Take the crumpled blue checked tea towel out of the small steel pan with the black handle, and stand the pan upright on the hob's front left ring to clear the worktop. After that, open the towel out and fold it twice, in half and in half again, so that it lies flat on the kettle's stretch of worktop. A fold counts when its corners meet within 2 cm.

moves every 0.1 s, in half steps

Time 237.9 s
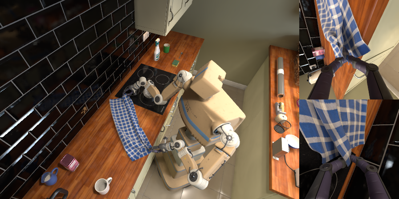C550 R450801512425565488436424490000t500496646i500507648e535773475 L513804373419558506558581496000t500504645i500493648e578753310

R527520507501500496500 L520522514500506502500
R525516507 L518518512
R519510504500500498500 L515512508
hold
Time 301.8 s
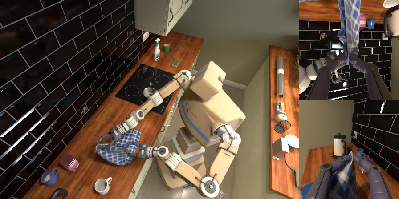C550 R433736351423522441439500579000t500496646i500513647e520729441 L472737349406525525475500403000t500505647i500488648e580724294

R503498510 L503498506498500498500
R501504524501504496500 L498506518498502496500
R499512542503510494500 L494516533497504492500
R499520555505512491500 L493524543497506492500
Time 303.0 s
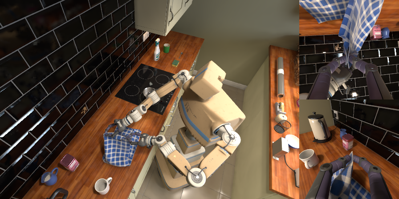C550 R437753381418545465461501592000t500497645i500513647e516747459 L474755375413539531465496407000t500505647i500488648e568728307

R516548563506516487500 L516546563493506491500
R515548559506516485500 L515548559491506489500
R515548555504514485500 L515550555493508489500
R514550551504512487500t500518490i500470484 L514550549491510491500
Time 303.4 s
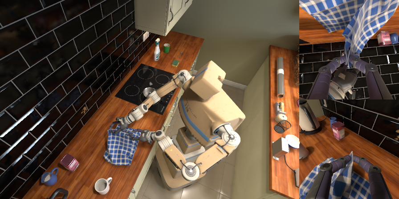C550 R440764394420554475471500596000t500497645i500513647e518753465 L477765388418547533460494409000t500505647i500488648e563732315

R514548545504512487500t500512494i500479490 L514548545489510491500
R511548543502512488500t500510495i500482492 L511548543489510491500
R511550543503512490500 L511550541489510491500
R511552541503512490500 L511550539489512493500
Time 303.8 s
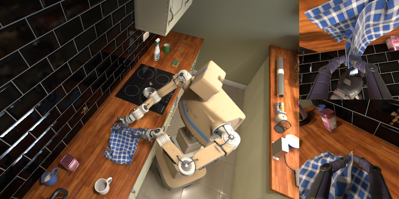C550 R442775403423561483479501598000t500496645i500513647e521758469 L479777397424555534453489413000t500505647i500488648e560734322

R511550539502512488500e508512513 L513548537491512493500
R510546533503510490500 L512544533491510493500
R510540529503508492500 L510540529491508493500
R509536525503508492500 L509536525491506493500
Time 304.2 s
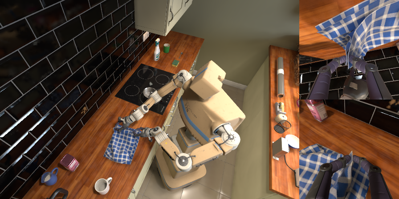C550 R444786410427567489486500599000t500496645i500513647e522761473 L481787404429561536446486417000t500505647i500488648e558737329

R507532523501510492500 L509532521491504493500
R506532519501510492500 L508532517491504495500
R506532519501508494500 L506532517493506495500
R508530517501508494500 L506530517493506495500
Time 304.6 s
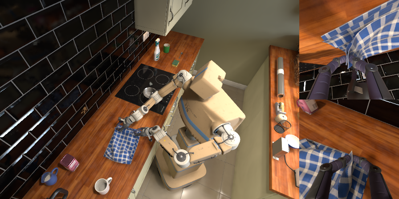C550 R445794415430571494492500600000t500496645i500513647e524763473 L482795408433566535442483420000t500505647i500488648e557738335

R506526517501508494500 L508526515493504495500
R505516509 L507516509
R504504503 L504504503
Le497492504
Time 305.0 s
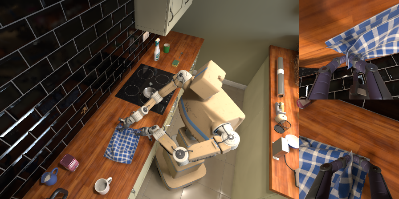C550 R445798417432573497496500600000t500496645i500513647e525764474 L483799410435568534440482422000t500505647i500488648e557739338

hold
hold
hold
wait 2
R500478486499496504500 L500478484504498503500
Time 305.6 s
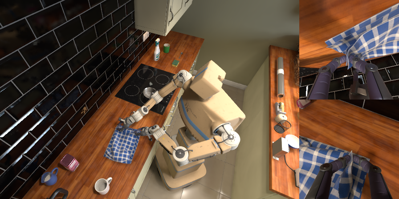C550 R445798417432573497496500600000t500496645i500513647e525764474 L483799410435568534440483422000t500505647i500488648e556738338

R496458470499490508500 L498460470509494505500
R495446460499486510500 L495450460511492507500
R497446460499486510500 L495446458511492509500
R495444460497486510500 L495446458511492509500
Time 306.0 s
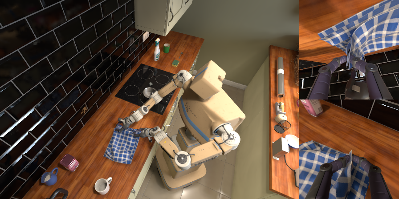C550 R444789410428569491487500599000t500496645i500513647e523762471 L482790403431563535445485418000t500505647i500488648e558737329

R495446460497486510500 L495446460511492509500
R493440457498486512500 L495442456511490509500
R494438452496484515500 L494438452511490511500
R491432447494482517500e484472482 L492434449512490513500
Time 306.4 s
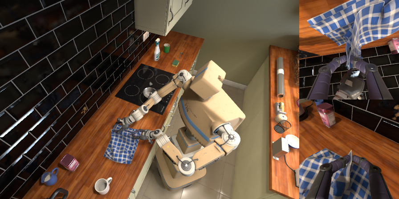C550 R442777401424562482477500597000t500496645i500513647e521758468 L480778394425555535452489413000t500505647i500488648e561734320

R491428445494482519500 L491430447512488513500
R491426443494482519500t500512494i500480491 L491428445512488513500
R491426441492480517500t500511495i500482492 L491428445512488513500e521480459
R491428443492480517500 L491428445512490515500e522480463
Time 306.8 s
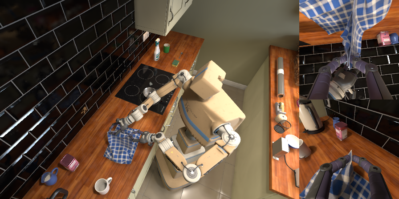C550 R439762388420551469464501593000t500496646i500513647e518752463 L477763382417545533460493409000t500505647i500488648e566731311

R491428443492482519500 L491430445512490515500
R491432441492482519500 L489432443512490513500
R489438441492482517500t500512494i500480491 L489436441509490511500
R489444441490482515500t500515492i500476488 L489440441507492509500
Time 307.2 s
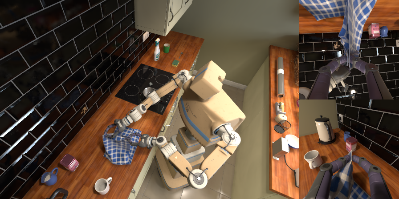C550 R436748375419539456452500588000t500496646i500513647e516745457 L474749370411535530467497406000t500505647i500488648e571727303

R488446439490484515500t500517490i500473486 L488442439505492509500
R488448439490484515500t500519488i500470483e499450460 L486444437505492509500
R490450439490484515500t500521487i500467481e503446457 L486446439505494509500
R491464447490486515500t500523485i500464477e509452457 L489456443505494509500
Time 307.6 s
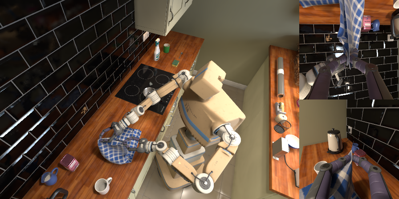C550 R433738361421527445443500582000t500497645i500513647e516736449 L471738357408528527472499404000t500505647i500488648e576724298

R492480455490486513500i500464478 L490468449503494508500
R496502470495490507500 L494490468
R500520486500496500500 L498508486500498500500
R501532496502498498500t500518489i500471484 L499522494500500496500
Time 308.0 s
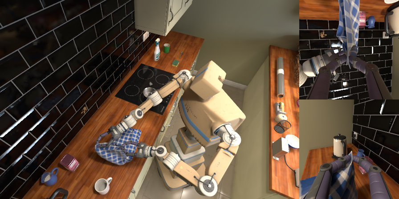C550 R431738353424521439437500578000t500497645i500513646e519730442 L469736349406525525475500403000t500505647i500488648e578724295

R504532501502498498500t500512494i500479491 L502524498500500496500
R506532503503500496500t500511495i500482492 L502522500
R505530505 L502520500500500498500
R507516505502500498500 L502512502
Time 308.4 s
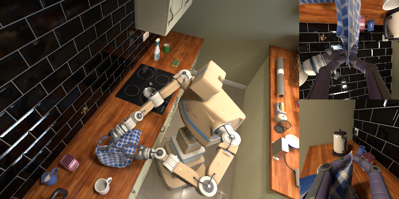C550 R431745351425524439437500577000t500496646i500513647e522728439 L469741348407527525474500403000t500505647i500488648e579726295

hold
hold
hold
hold
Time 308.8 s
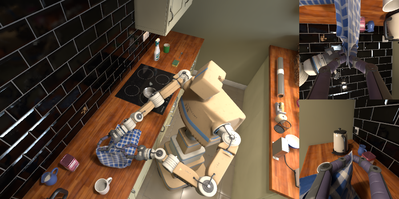C550 R431746351425525439437500577000t500496646i500513647e522728438 L469742348407528525474500403000t500505647i500488648e579726295

R507496507
hold
hold
hold
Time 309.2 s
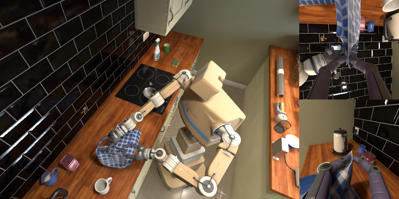C550 R431746351425525439437500577000t500496646i500513647e522728438 L469742348407528525474500403000t500505647i500488648e579726295

hold
R507488525500504500500 L504498518498502498500
R509480541502510498500 L508500533498504496500
R511480553501514496500t500512494i500480491 L510504545500504496500
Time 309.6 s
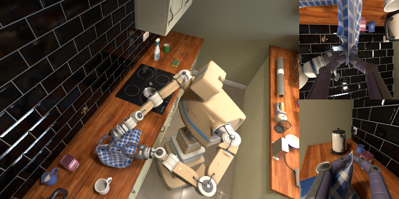C550 R431745355423526441439500579000t500496646i500513647e519734443 L469742350408529526473500404000t500505647i500488648e578726296

R513482553503514496500t500515492i500476488 L510506547500504496500
R513492557505516493500t500517490i500473486e486522534 L512514551497504494500e478496517
R514502561507518489500t500519488i500470483 L513518557495506495500
R514514565508520485500t500521487i500467481 L514526563493506495500
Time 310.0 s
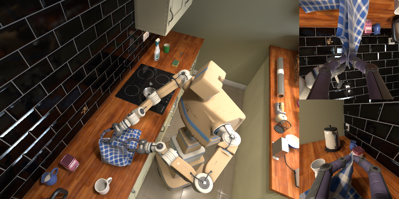C550 R434744366419532451449500586000t500497645i500513647e517740452 L471745360410532528470499405000t500505647i500488648e574726299

R514522565508518483500t500523485i500464477 L514530565493508495500
R514530563508518485500 L514534563493506493500
R516538563508516485500 L516540563493506491500
R516542561506516485500i500464478 L516544563493506491500
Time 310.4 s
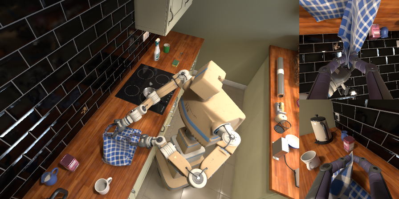C550 R436751380418544464460500592000t500497645i500513646e517746458 L474753374413538531465496406000t500505647i500488648e569728306

R516544561506516485500 L516546561493506491500
R515546559506516487500 L515546557493506489500
R515550557506514487500t500521487i500467480 L515550557493508489500
R515550553504514487500t500520488i500468482 L514548551493508491500
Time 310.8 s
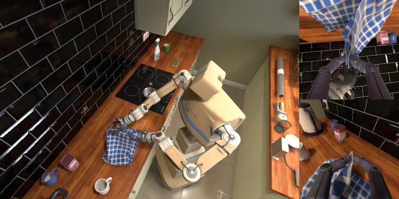C550 R439761392419553474470500595000t500497645i500513647e518752463 L477764386418546533460494408000t500505647i500488648e564731313

R512548545502512488500t500514493i500476489 L513546543491510491500e482506532
R511548541502510488500t500510495i500482492e504516518 L513546539489510491500e484502530
R513550539503510490500 L511546537489510493500
R511548539503510490500 L511546537489510493500
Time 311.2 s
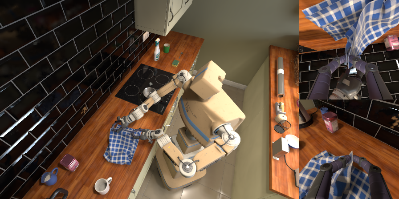C550 R442772401422560482477501597000t500496645i500513647e520757469 L479775394423553534454490412000t500505647i500488648e561733320

R511550537502510488500 L513546537491510491500
R510548535502510488500 L512546535491510491500
R510546533503510490500 L512544531491510493500
R509538527503510492500 L509536525491508495500
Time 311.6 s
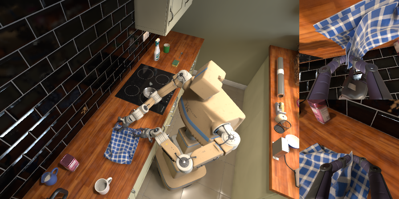C550 R443783408426567488484501599000t500496645i500513647e522761471 L481785401428560536447487416000t500505647i500488648e559736326

R508530519503508494500 L508528519493504495500
R508528517501508494500 L508528517493504495500
R506528517501508494500 L508526515493504495500
R506528515501508494500 L508526515493504495500
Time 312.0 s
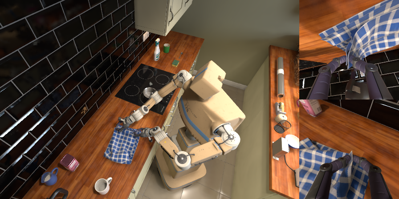C550 R445791413429570493490500600000t500496645i500513647e524763472 L482792405432564535444484419000t500505647i500488648e558737331

R508526515501506496500 L508526515493504495500
R508526515500506496500 L506526515494504497500
R506522513500506496500 L506522513494504497500
R505514509501504496500 L505514507
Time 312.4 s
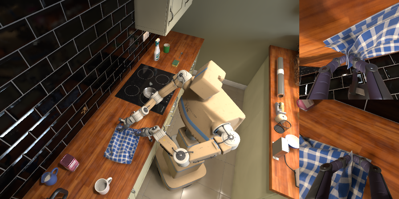C550 R446797416431573496495500600000t500496645i500513647e525764473 L483798409435568534441482421000t500505647i500488648e557739336

hold
L504498500
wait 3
L504498498
L503498496
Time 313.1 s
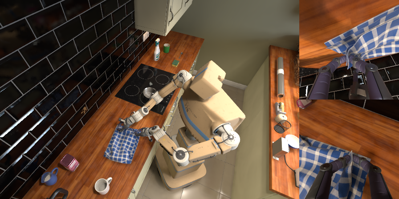C550 R446797416432573497495500600000t500496645i500513647e525764473 L483799409435568534440482422000t500505647i500488648e557739337

hold
L504496498
hold
hold
R503502506500502500500 L502502504
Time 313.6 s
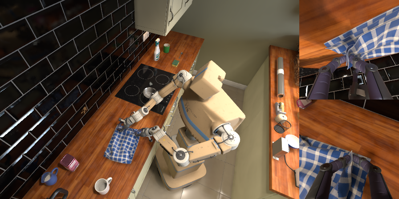C550 R446797416432573497495500600000t500496645i500513647e525764473 L483799408435568534441482422000t500505647i500488648e557739336

R505506509 L503506506498502498500
R506508513 L505508507
R506508515500502500500 L505506509
R504510516 L505508509
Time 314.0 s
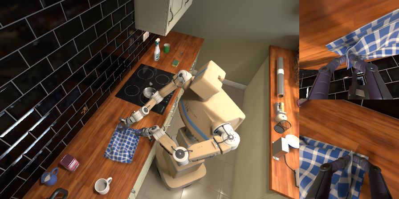C550 R446800419432573498497500600000t500496645i500513647e526765475 L484801410436569534440482422000t500505647i500488648e557740338

R506510513 L503508508498500500500
R505508511500502498500 L503508508498500498500
R505508511 L503508508
R506508513 L503508508
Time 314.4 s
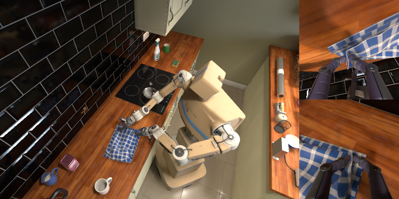C550 R447803422433574499498500600000t500496645i500513647e527767476 L484804412437570533440482422000t500505647i500488648e556741341

R506508515500502500500 L505508507498502500500
R506508513 L505508509
R505508511500502500500 L503508508
L502504504500500498500
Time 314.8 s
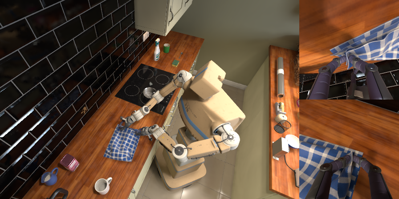C550 R447805425433574499499500600000t500496645i500513647e528768479 L484806414437571533439481423000t500505647i500488648e557742343

hold
hold
hold
hold
R505498507
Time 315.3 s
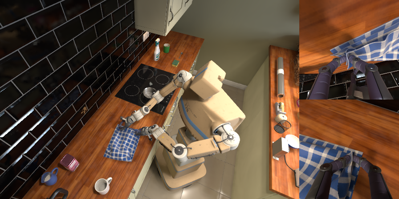C550 R448805425433574499499500600000t500496645i500513647e528768479 L484806414438571533439482423000t500505647i500488648e556742344

R506498513 L504496500
R506498517
R506496515
R508498515
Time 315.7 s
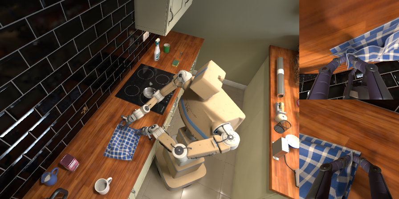C550 R448805428433574499499500600000t500496646i500513647e529769482 L484806414438571533439482423000t500505647i500488648e556742344

R508498513
R506498515
R506498515
hold
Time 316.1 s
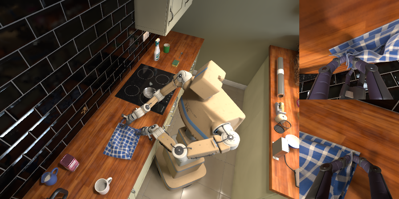C550 R449805431433574499499500600000t500496646i500513647e530770484 L484806414438571533439482423000t500505647i500488648e556742344

hold
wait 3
Rt500508496i500485493 Lt500475484i500536477
Rt500495499i500496497 Lt500492493i500519489
Rt500481500i500510499 Lt500511498i500497497
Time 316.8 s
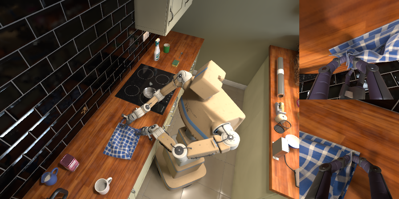C550 R449805431433574499499500600003t500493645i500512646e530770485 L484806414438571533439482423001t500507646i500489647e556742344

Rt500478500i500516500 Lt500518499i500488499
Rt500479500i500517501 Lt500519500i500485500
Rt500490500i500510501 Lt500512501i500488502
Lt500503500i500495500
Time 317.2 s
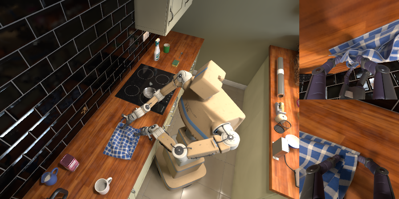C550 R449805431433574499499500600040t500471646i500528646e530770485 L484806414438571533439482423032t500525646i500477646e556742344

Ri500501500 Li500499500
Lt500498499i500504499
Lt500495499i500509498
Lt500492498i500513496
L504496501i500511497
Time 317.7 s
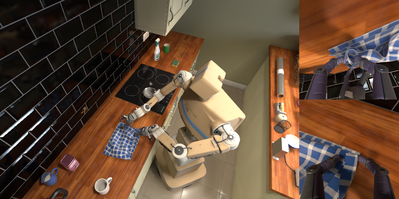C550 R449805431433574499499500600041t500471646i500528646e530770485 L484806414438571533439482423016t500519644i500486644e556742344

L505496505i500505499
L505496507t500499500i500500501
L505496505t500501501i500497502
L505496505i500497502
